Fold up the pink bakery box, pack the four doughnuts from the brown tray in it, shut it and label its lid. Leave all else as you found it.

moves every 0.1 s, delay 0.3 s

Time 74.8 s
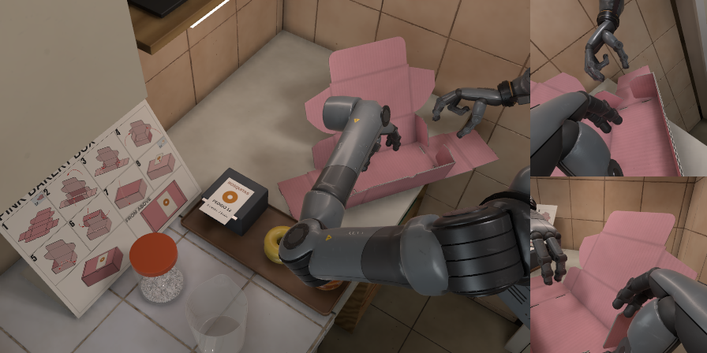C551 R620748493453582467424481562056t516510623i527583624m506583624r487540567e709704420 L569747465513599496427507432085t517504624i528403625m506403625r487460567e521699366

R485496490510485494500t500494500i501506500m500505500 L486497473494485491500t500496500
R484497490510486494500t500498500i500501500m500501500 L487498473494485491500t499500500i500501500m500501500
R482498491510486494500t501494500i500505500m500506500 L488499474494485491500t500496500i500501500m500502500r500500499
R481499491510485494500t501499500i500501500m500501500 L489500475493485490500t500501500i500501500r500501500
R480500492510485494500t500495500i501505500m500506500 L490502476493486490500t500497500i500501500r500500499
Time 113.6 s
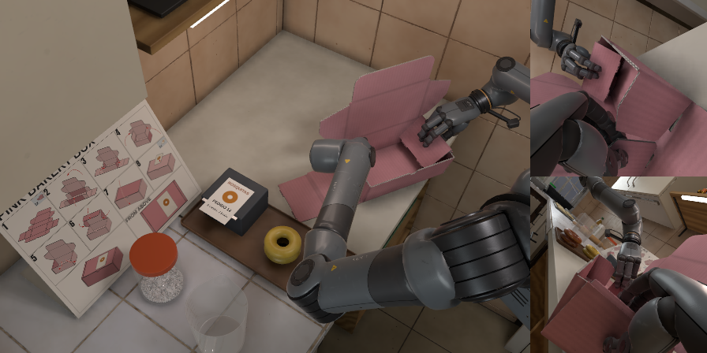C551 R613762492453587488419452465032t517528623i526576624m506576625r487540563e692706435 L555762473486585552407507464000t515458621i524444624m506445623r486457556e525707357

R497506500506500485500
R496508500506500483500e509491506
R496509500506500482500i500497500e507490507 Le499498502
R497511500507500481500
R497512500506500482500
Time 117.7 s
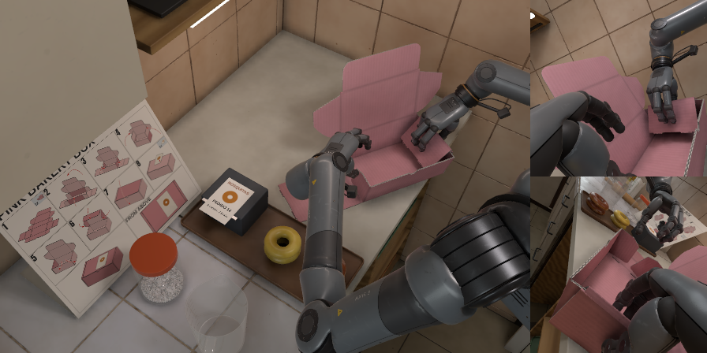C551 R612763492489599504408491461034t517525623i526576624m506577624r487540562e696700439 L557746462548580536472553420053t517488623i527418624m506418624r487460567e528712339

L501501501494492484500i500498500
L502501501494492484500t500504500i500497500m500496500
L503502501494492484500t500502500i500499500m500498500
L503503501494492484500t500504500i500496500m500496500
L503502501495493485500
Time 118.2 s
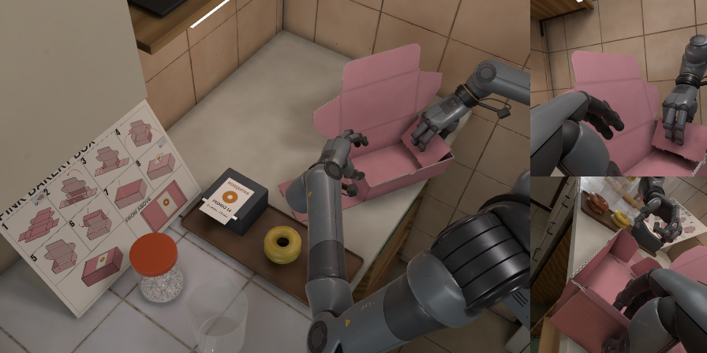C551 R612763492489599504408491461034t517525623i526576624m506577624r487540562e696700439 L558745461565566537500548412061t516492623i527414624m506414624r487460567e533714336

L502502501496495491500m500498500
L500501502498498497500
hold
hold
L500502503500500500500
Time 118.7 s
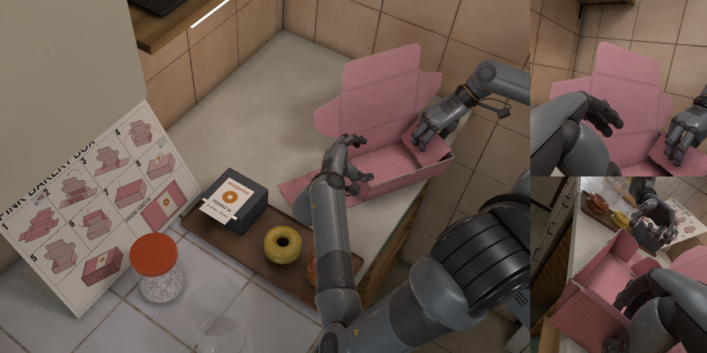C551 R612763492489599504408491461034t517525623i526576624m506577624r487540562e696700439 L560745460576551540523537410069t516496623i528410624m506410624r487460567e537717333

Lt500505500i501494499m500497500r500500501
Lt500518498i502480494m500486497r500499513
Lt500531491i503472490m500476494r499474541
Lt501532485i504468484m500469488r495438546
Lt501524485i502478487m500472486r493412521
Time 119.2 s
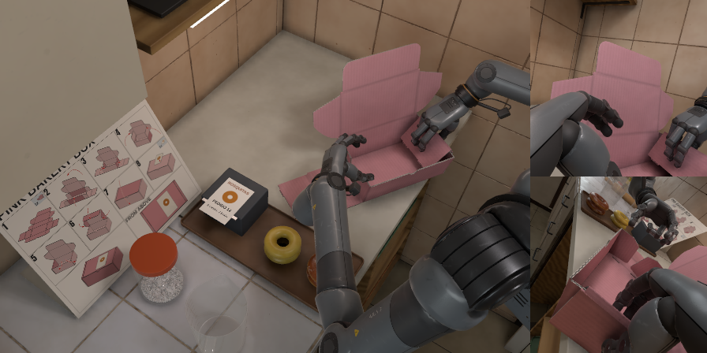C551 R612763492489599504408491461034t517525623i526576624m506577624r487540562e696700439 L560745461576551541523537410075t516499623i528407624m506408624r487460567e537717333

hold
hold
Lm500497498r499490494
Lt500501498m500499499
Lt500500499i500502501m500502501r500500501
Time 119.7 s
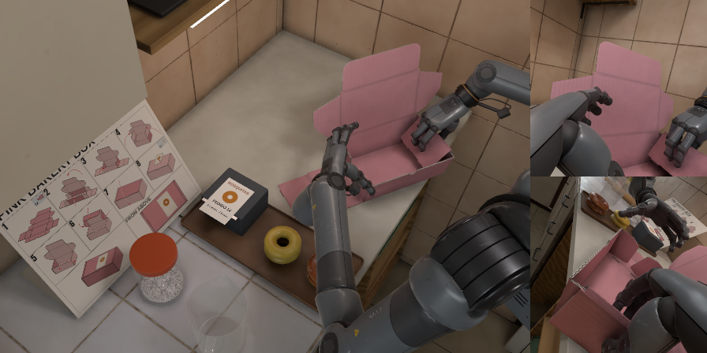C551 R612763492489599504408492461034t517525623i526576624m506577624r487540562e696700439 L560745461576551541523537410096t517535609i532371607m506370609r480375607e537717333

L503503504t500499501m500502501r500502502
L507507506t500499500i500501500m500501500
L510510508t500495504i500504504m500504504r500505504
L510510508i500503503m500504504r501505504
L509510508t500496504i500503503m500504504r501505504
L509510508500501500500t500496505i500503502r500503503
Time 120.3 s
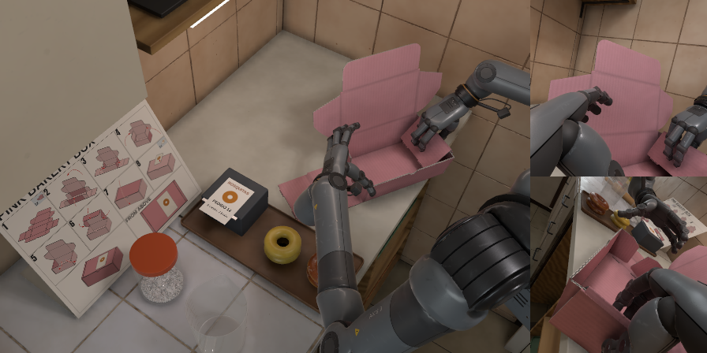C551 R612763492489599504408492461034t517525623i526576624m506577624r487540562e696700439 L561746461576551541523537410096t517536607i532372608m506371609r480371606e538717334

R503510501499501499500 L507509506t499494504i500504503m500502501
R502509501499502501500 L504507504t499500501i500502502m500503502r500501501
R502508501499502503500 L501506503t500497502m500502501
R502507500498503504500 L500505502t500489506i500505502m500504502r500504503
R501505500498503504500 L500506501t499482508i500509504m500506502r500503502
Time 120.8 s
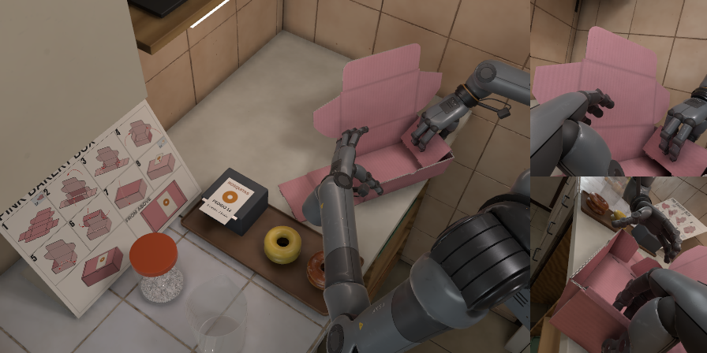C551 R612763492489599504408491461034t517525623i526576624m506577624r487540562e696700439 L566751464576551540522537410096t517529614i531377612m506375613r480377611e541718337

R501504500498503504500 L500506501t498503498i500500501m500500501r500500499
R500503499498503505500 L500507502t498508496i500496499m500498500r500498498
R499502499498503505500 L501508503t497511494
R498501498498503505500t502507499 L501507502t496507496
R498500498499503505500t502508499i500496500 L500505500
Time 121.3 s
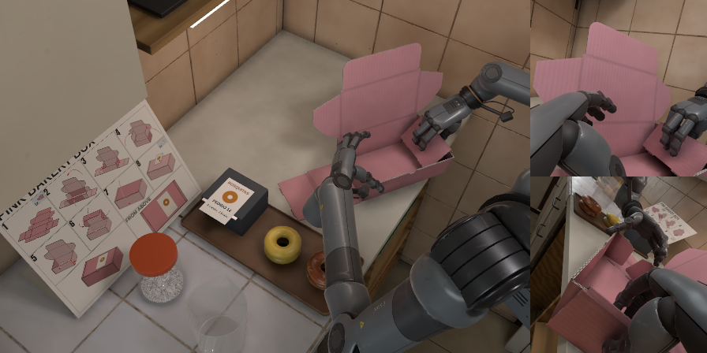C551 R612763491482598503408484465034t516525623i526576625m506575624r487541562e698701436 L566753464576551539523536409096t519521618i530383616m506381616r481380613e541719338

R498499497499503505500t503509498m500497499 L499506500t496503498
R498498498498503506500i500495499r500501499 L499505500t496504497
R498498498498502506500t501503499i500498499m500499500r500500499 L500504501
R499497499499502505500t499499500i500500499m500501500r500499500 L500504500t499503498
R499497499499503505500t499498500i500501500m500502500r500499501 L500504500t501500500
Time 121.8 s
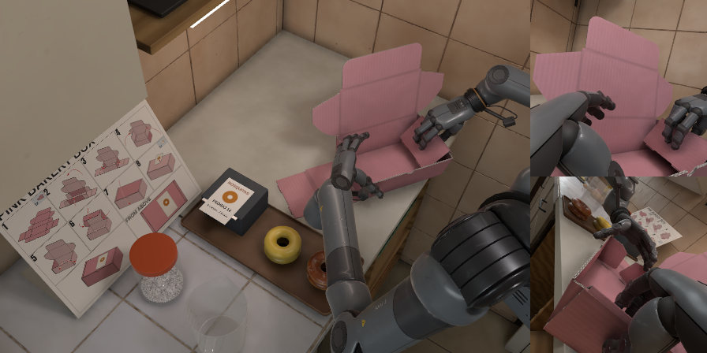C551 R611762491474596503408476470032t516526623i526575625m506575624r487540563e700703433 L566756465576551539522536409096t517529615i531379614m506378615r480378611e543719339

R499497499499503505500t499498500i500502500m500502500 L500505499
Rt499498500i500502500m500502500 L500504500
Rt500497500i500504500m500504500
Ri500504500
R500500500500500500500t500498500
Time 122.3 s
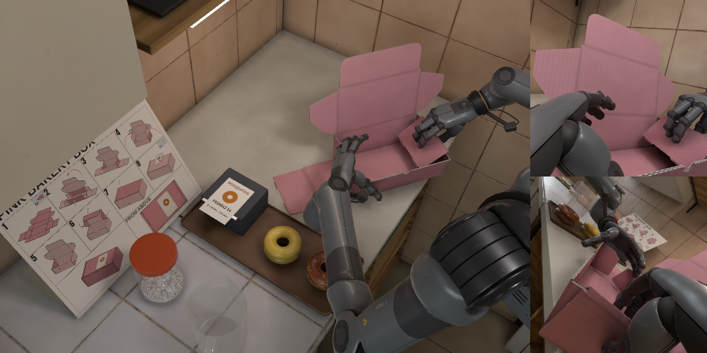C551 R610761490464593502410466475037t516522623i526577624m506576624r487540563e701705430 L566757465576551540522536410096t517530613i531379614m506378615r480378611e543720339

Rt500499500i500502500 Lt499499501
R500501501 Lt498498501
Rt500501500
Ri500500501 L499503500t498498501i500502501r500504503
R501501500 L498503500t499493504i500506503m500503501r501507505
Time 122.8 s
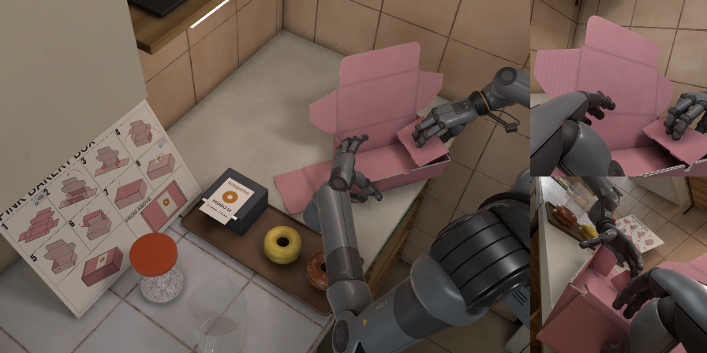C551 R610760489463593502410465475045t516519624i527582624m506580624r487540563e701705429 L566758465576552540523536410096t518530614i531379614m506378615r480378611e543719339

Ri500499501 L497504500t498483508i499511505m500506502
L495504500t498474509i499515506m500509503
Ri500498500 L495504500t498477507i500512504
Ri500497499 L496504500t498488503i499511505m500510505r500502502
L498502500t499497499i500505504m500508506r501508505
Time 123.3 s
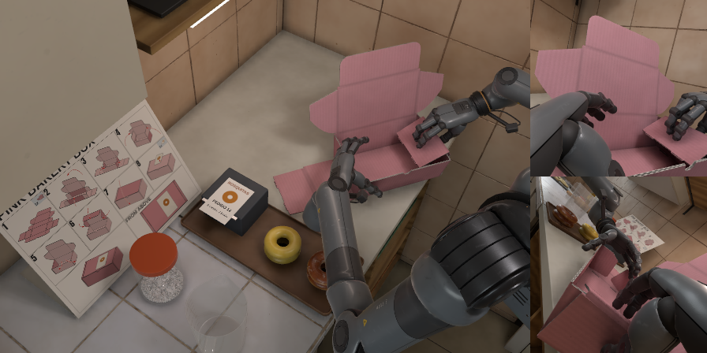C551 R611760489463593502410465475045t516520624i527583625m506581624r487540563e701705429 L566758465576552540523536410096t519518620i530387618m506382617r481384616e543719339

L499501500t499500500i499508505m500512506r501514505
Ri500498500 L500500500500500500500t500504499i500498501m500497500r500500499
Ri500497500 Lt500511496i501492497
L500500500t500510496r499493497
Lt500509496r500498500
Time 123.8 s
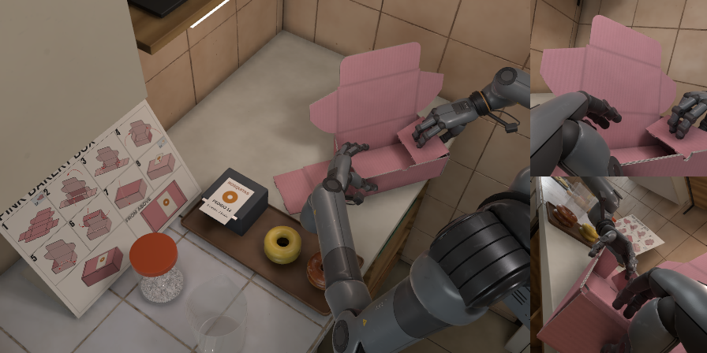C551 R610761490464593502410465475044t516520624i527582625m506581624r487540563e701705429 L564759464576551540523537410088t517501624i529399624m506394623r482391620e544720340

Lt500507498i500497499m500499501r500501501
Lt500506499m500498500r500500501
Lt500499501i500501501m500501500r500502501
Lt500490503i500506502m500503501
Ri500497500 Lt500482504i499510503m500506501r500504502
R500501500 Lt500484503r501507502
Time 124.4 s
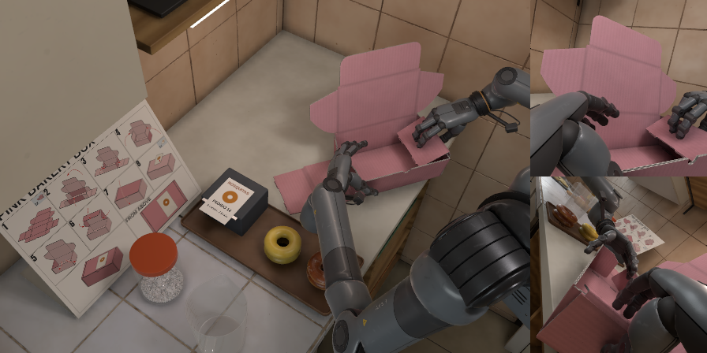C551 R610761490464593502410465475044t516520624i527581625m506581624r487540563e701705429 L564759464576552540523537410096t517516620i529390621m506388622r481388618e544720340

Rm500498500 Lt500495501i500502501m500502501
Rm500497500 Lt500504500m500501501r501506501
Rm500497500 Lt500505500m500501501
Lt500501501i500501501m500502501r500499500
Rm500498500 Lt500507499i500498500m500501501r500498500
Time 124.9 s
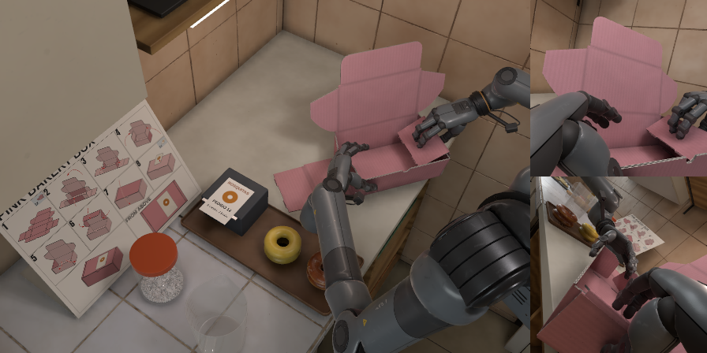C551 R610761490464593502410465475044t516520624i527580625m506580624r487540563e701705429 L564759464576552540523537410087t517500624i529399624m506393623r482393620e544720340

R500500500 Lt501507498
Rm500498500 Lt501508498i500498499
Ri500499500 L500499499
Rm500498500 L500499498t500499500i500501500m500502500r500502500
Lt500493502m500501500
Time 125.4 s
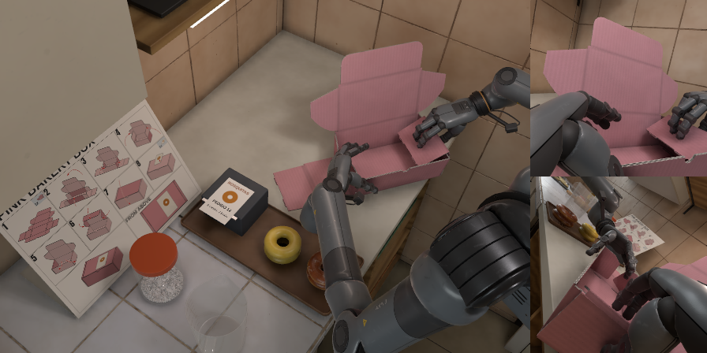C551 R610761490464593502410465475043t516519624i527580625m506578624r487540563e701705429 L564759464576551540523537410096t516510623i529396624m506394625r482395621e544720340

Lt500499500m500501500r500502500
Ri500500499 Lt500498501m500502500
Lt500498501i500498499r500503500
Rm500498500 Lt500495501i500497499m500501500
Ri500501501 Lt500490502i500499500m500501500
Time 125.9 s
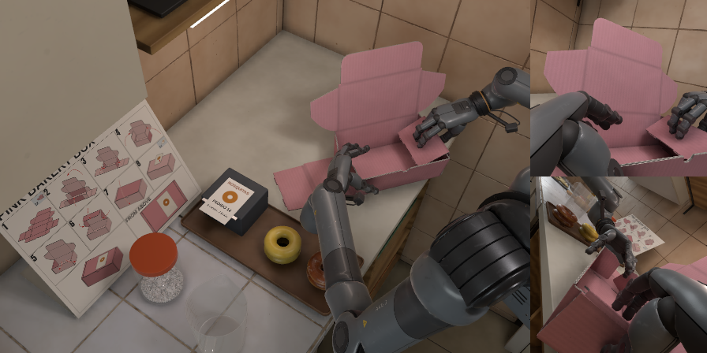C551 R610761490464593502410465475043t516519624i527580625m506578624r487540563e701705429 L564759464576552540523537410094t517509623i528401626m506396625r482397621e543720339

R500500500i500501501 Lt500499500i500497499
Ri500500501m500497499 Lt500495501i500499500m500502500
Ri500498500 Lt500504499i500497499
Ri500497500 Li500498499m500502500
Ri500498500
Rt500502499
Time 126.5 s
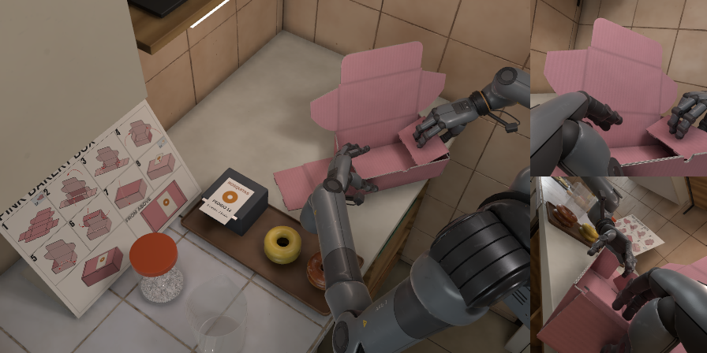C551 R610760490464593502410465475043t516519624i527581625m506578624r487540563e701705429 L564759464576552540523537410087t517503624i528402626m506398625r483399621e543720339

L501499499
L501498498
Ri500498500
hold
Rt500502500
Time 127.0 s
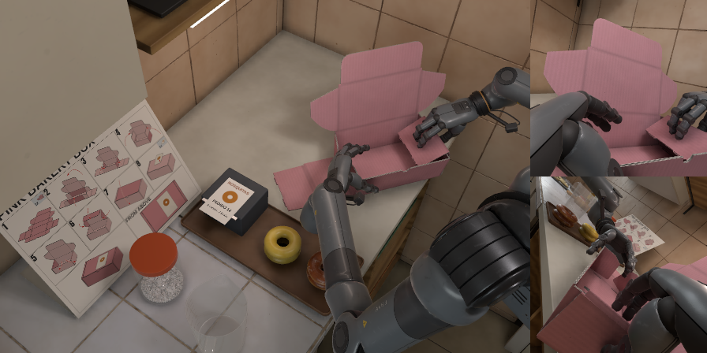C551 R610761490464593502410465475042t516519623i526579625m506577624r487540563e701705429 L564758464576551540523537410090t517506623i528400625m506400625r483399621e543720339

Ri500498499
L500499500t500502500i500498500m500498500r500498500
R501500500501501500500 L499495499
Rt500502501m500499500 L499491498t500503499i500497499m500497500r500497500
Ri500499500 L499489498t500503499i500498499m500497500r500497500
L500489498t500503499i500497499m500497500r500497500
Rt500503500 L499489498t500504499i501494498m500496500r500497500
L499491499t500501500i500496499m500499500r500499500
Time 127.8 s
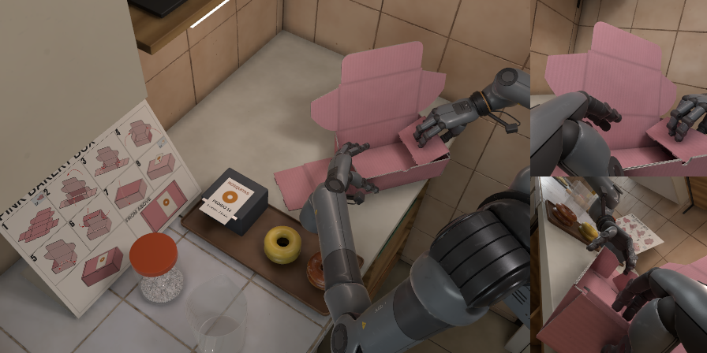C551 R611761490463593503410465475041t516519623i526578624m506576624r487540563e701705429 L564756463576552540523537410094t517508623i529398625m506398625r482397621e542719337

L499495501500501500500t500504498i501494497m500495498r500496499
Rt500502499 L499498503t500504498r500496499
Ri500499500m500500499 L498499505500502500500t500507496i501493496m500493497r499494497
Ri500499501 L499500505t500505498
L499500504500502500500t500506497i501494497m500494497r499494496
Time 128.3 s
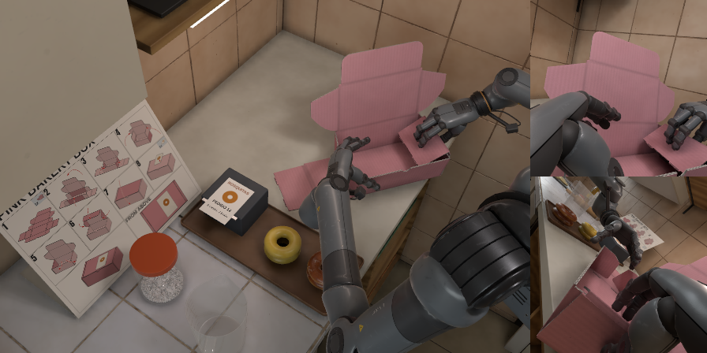C551 R611760490464593503410465475041t516520624i526578624m506577624r487540563e701705429 L564751462576552539522537410096t517512622i529395624m506394624r482394621e540718336

L499500503
Rm500500501 L498500504500502500500t500506497i501494496m500495496r499494496
L499500504500502500500t500502498i500498498m500498498r500498499
Rt501501500 L499499504501502500500t500507497i501494496m500494496r499494496
L499500504t500505498i500496497m500496497r500496498
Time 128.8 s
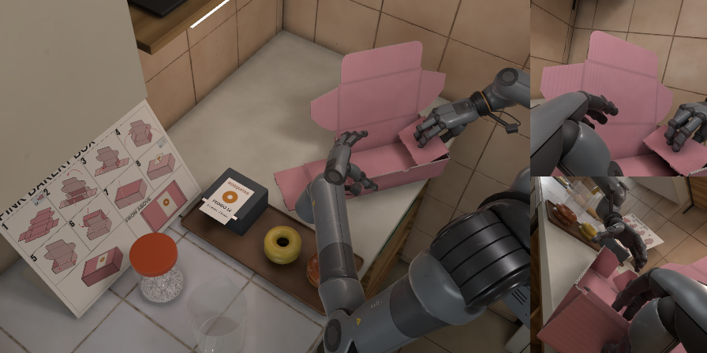C551 R611761490463593503410465475040t516520623i526578625m506577623r487540563e701705429 L563751465577552537519537409096t517521618i530386619m506385620r481385616e540718339

L499500504500502500500t500508495i501493495m500493495r499493495
Ri500499499 L499500504t500503498i500498498m500498498r500498498
L498500504500502500500t500508493i501494495m500494495r499494495
L498499504500502500500t500505496i500499499m500499499r500499499
L499500504500502500500t500506494i501493495m500494495r499494494
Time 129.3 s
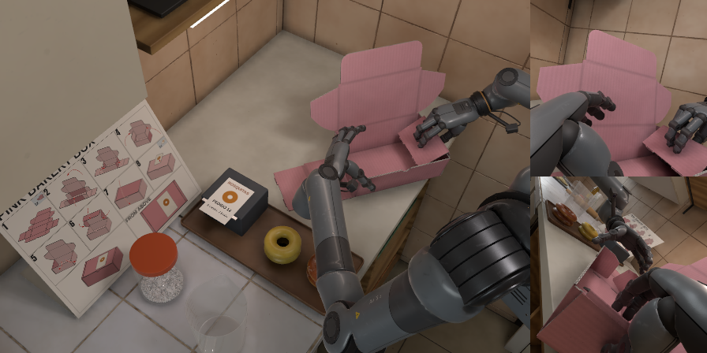C551 R611761490463593503410465475041t516520623i526578625m506577624r487540563e701705429 L563751467578551535516537409096t517527615i531379614m506378615r480378612e539718343

L500500504t500504496i501495496m500495496r499495495
hold
Rt500501500 Lm500498498
hold
Rm500501500
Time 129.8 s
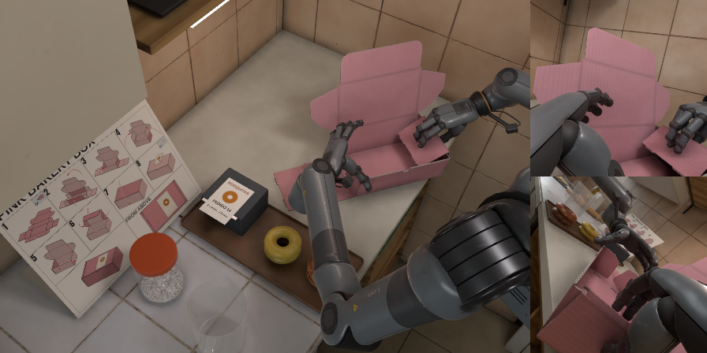C551 R611761490463593503410465475041t516520623i526578624m506577624r487540563e701705429 L562751469580551532513537408096t516535608i532372608m506371609r480371605e539717346

L500502500
R500500499 L501509500
R499500499499499500500i500499501 L502514499500501500500
Rm500499500 L502515498
L501511499t499501499
Ri500498500 L500509499
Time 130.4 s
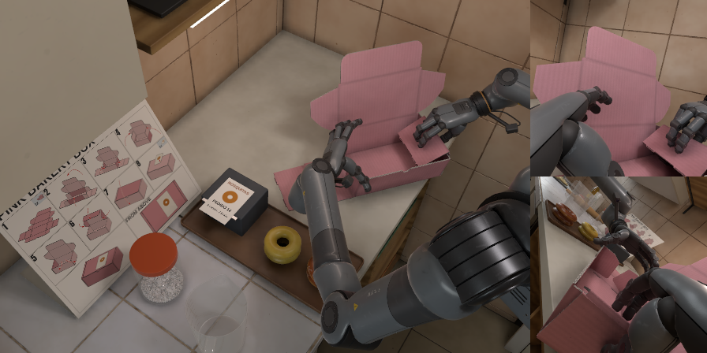C551 R611760490463593503410465475042t516520623i526578624m506578624r487540563e701705429 L562752469580551532513537408096t518537607i532370607m506369607r479369604e539717347

L500507499t499501499
hold
Ri500499499
Lr500501501
hold
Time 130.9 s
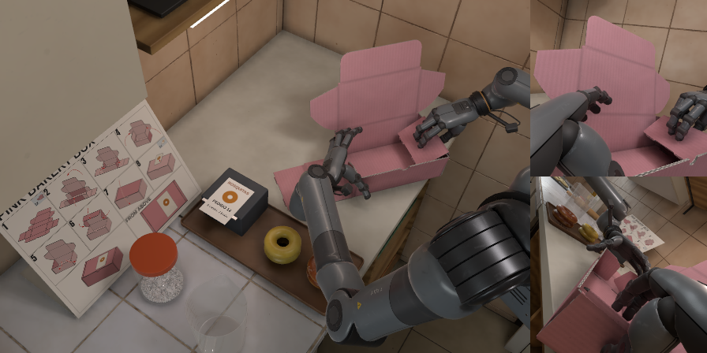C551 R610760489463593502410465475041t516520624i526578625m506577624r487540563e701705429 L563758468580551531512537408096t517537607i532370607m506369607r479369603e541718348

L500497499
L500488499r500501501
R500500500501500500500 L498476497
L493466493t501500500
L491466491e483493484
L494480494
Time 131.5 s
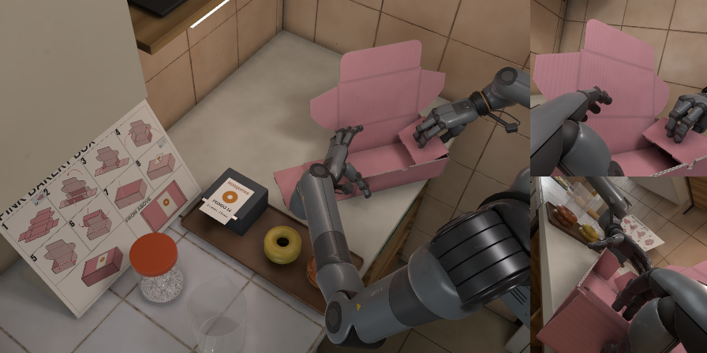C551 R610760489463593502410465475041t516520624i526578624m506577624r487540563e701705429 L563755468580551531512537408096t516537607i532370607m506369607r480370604e541718347

hold
R500501501 L500500501
hold
hold
Ri500498501
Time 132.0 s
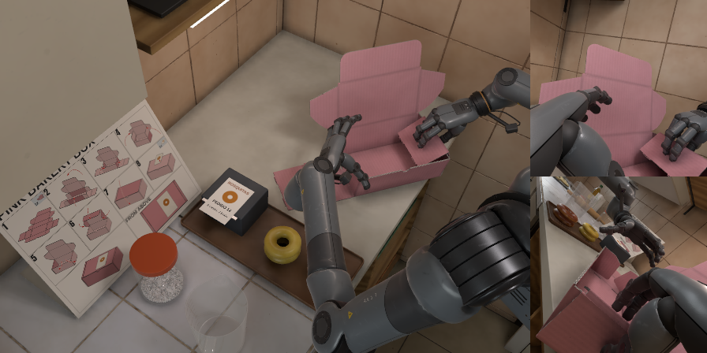C551 R610760489464593503410465475041t516520624i526578624m506577624r487540563e701705429 L560744465580552531512537408096t517537606i532370607m506369607r480370604e535716341

Lt500499501i500502502
Lt500494505i499507507m500504504r501513506
Lt499487510i498513511m500512511r505553508
Lt500480513i498519513m500520514r507582483
Lt500483510i498517510m500515511r506572458
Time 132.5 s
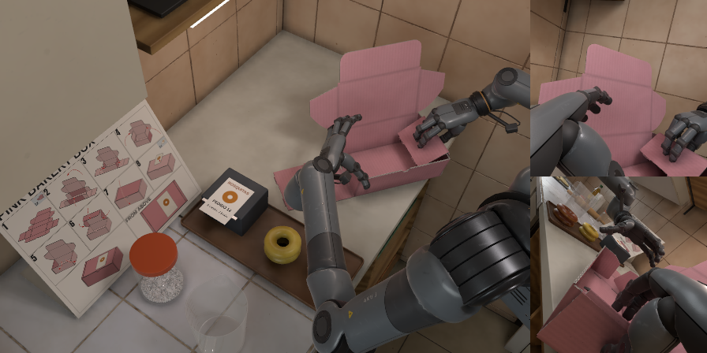C551 R610761490463593503410465475041t516520624i526578625m506577624r487540563e701705429 L560744465580551531512537408096t517536607i532371608m506369608r480370604e535716342

Ri500499499 Lt500488506i499512506m500513507r503538459
hold
Li500502501r500501493
Lt500498501i500503501m500503501r500500495
L497497503501503504500t500497501i500504502m500503501
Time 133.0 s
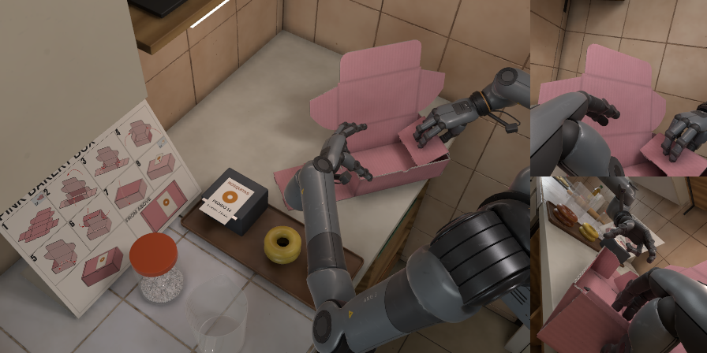C551 R610761490463593502410465475041t516520624i526578625m506577624r487540563e701705429 L560744465580551531512537408096t517514621i529393623m506390623r487459573e535716342

L494494507503507509500t500499500m500501500
L493493510504509513500t500496501i500503501m500505500
L493494510504510514500i500503500
L495494508505511514500t500494501i500504500m500505500
L496495506505511514500t500493501i500501500m500501500
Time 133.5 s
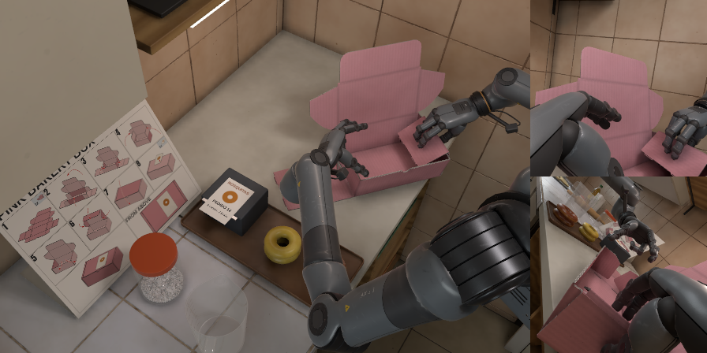C551 R610761490463593503410465475041t516520624i526578625m506577624r487540563e701705429 L558743467577557528503540409096t517511622i529397625m506394625r487460567e533714344

L496496505505510514500t500484502i500505501m500506500r500500498
Ri500498500 L496497505505510514500t500497500i500503500m500503500r500501500
Rt500500499 L497498504505511513500t500498500i500504500m500505500r500500501
L498498504505511513500t500501499i500502499m500505500r500500501
L499499503505511514500t500498499i500503499m500505500
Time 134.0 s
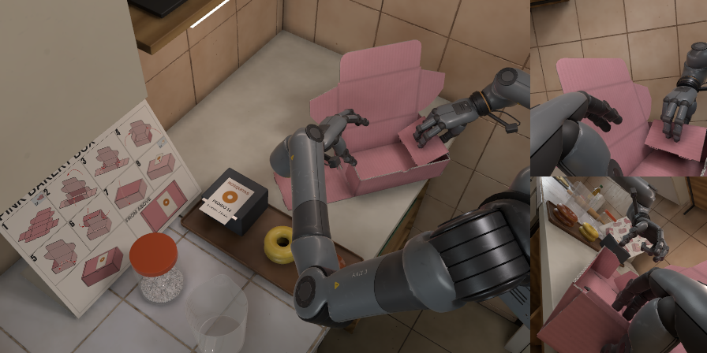C551 R610761490463593503410465475041t516520624i526578625m506577624r487540563e701705429 L555741471564574520474545415080t517498624i528403625m506402624r487460566e528709354

L499500503505511514500t500497500i500504500m500505500
Rt500501501 L500500503505511514500t500496500i499506500m500505500
L500500503505511514500t500495500i500503500m500502500
Rt500500501 L500501502505510514500t500486500i500507500m500505500r500500498
L500502502505510513500t499498500i500503500m500503500r500501500
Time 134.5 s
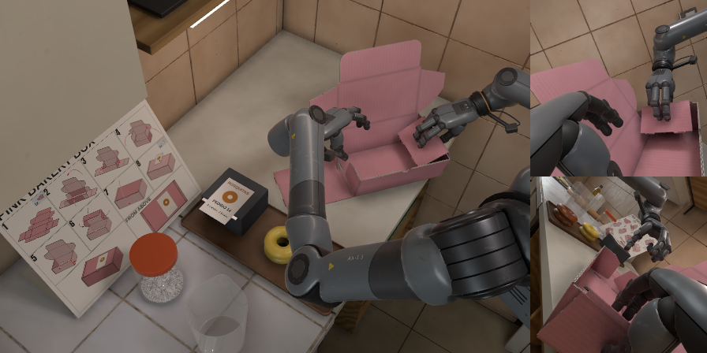C551 R610761490463593502410465475041t516519623i526578625m506577624r487540563e701705429 L554741473547587516446543427072t517497624i528408625m506409624r487460567e524705361

L500502503505511513500t499497500i499506500m500505500r500500501
Rt500501500 L500502504505511513500t500501500i500501500m500501500r500500501
L501502504506511514500t501490499i500505500m500504499r500499499
L501502504506511514500t500499500m500503500r500500499
L500503505505511513500t500496500i500505500m500505500r500500501
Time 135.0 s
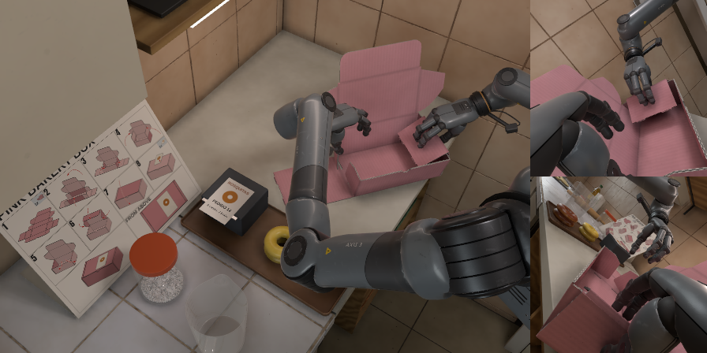C551 R610761490463593503410465475042t516519624i526578625m506577624r487540563e701705429 L553742474527595517424532444058t517490624i527416625m506414625r487460567e522701366

L499503506505511513500t499498500i500505500m500505501r500500501
L499503506506511513500i500505500m500505500
Rt500501499 L499503507506510513500t500497500m500505500
L500502505504507510500t501496500i500503500m500503500r500500499
Lt500501500i500501500m500501500
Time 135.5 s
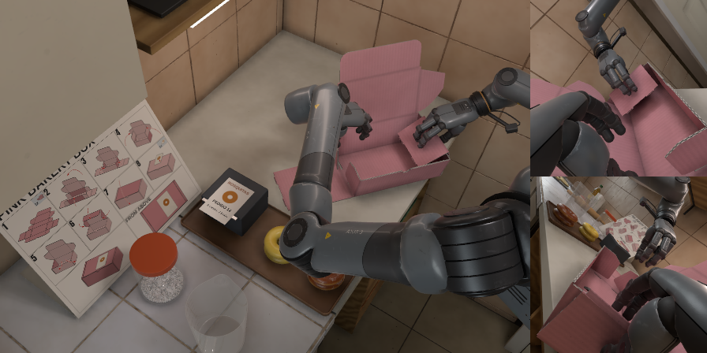C551 R610761490463593502410465475041t516519624i526578625m506577624r487540563e701705429 L552743477507597524408516464046t517484624i526422625m506420625r487460567e522697372

L500500500t500497500i500502500m500502500
Rt500501500 Lt500501500i500499500m500501500
Lt500499500i500501500r500500501
L499509502t500498500i500501500m500501500
R500500500499501500500 L497522505t500499500i500501500
L496529507t500498500i500501500
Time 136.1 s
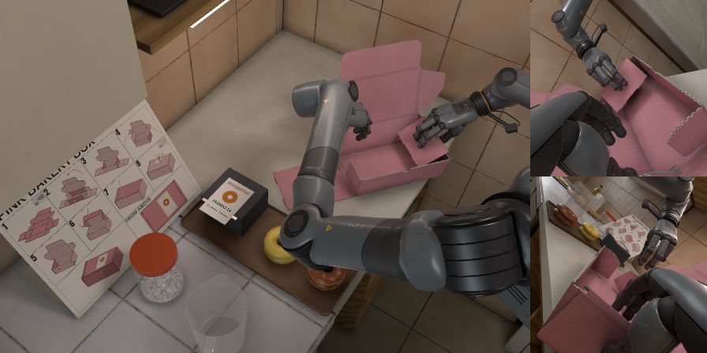C551 R610761490463593502410465475041t516520623i526578625m506577624r487540563e701705429 L552744479499596528404507473039t517481624i526426625m506425624r487460566e522695374

Rt500501501 L496530507t501489498i500505499m500505499r500500498
L497523505501500500500t500497500i500503500m500503500r500500499
L498513503t500497500i500504500m500505500
Rt501501500i500499500 L499505501t500497500m500502500
Lt500502500i500499500m500500501r500500501
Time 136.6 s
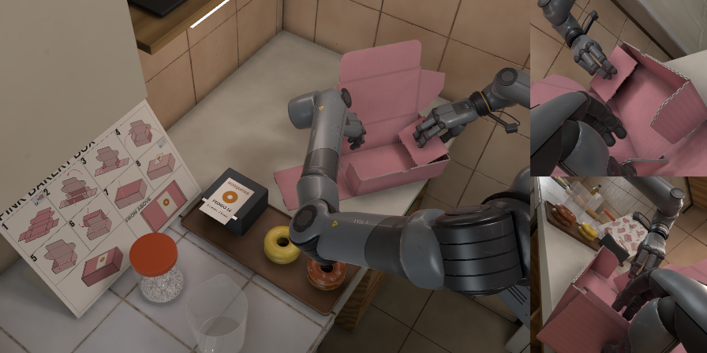C551 R610761490463593502410465476041t516520624i526578625m506577624r487540563e701705429 L550756482499596528404507473030t517475623i526429624m506428624r487460566e526697378

Lt500498500i500501500m500502500
Lt500490498i500506499m500506499r500500498
Lt500498500i500503500m500503500r500500501
Lm500501500r500500501
Lt501493498i500504499m500505498r500500499
